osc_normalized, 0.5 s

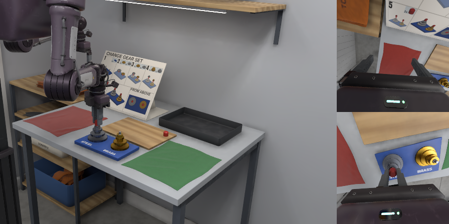R 326 -113 95, 0 0 -100, -25 -97 0, 21. L 590 212 230, 0 0 -100, 0 -100 0, 110. Base. Camera -752 -1012 674, 83 44 -36, 48 -87 5

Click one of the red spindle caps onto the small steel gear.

[-0.002, 0.001, -0.044, 0.000, 0.000, 0.000, 0.82, -0.003, 0.000, 0.001, 0.000, 0.000, 0.000, -1.00, 0.000, 0.000, 0.000]
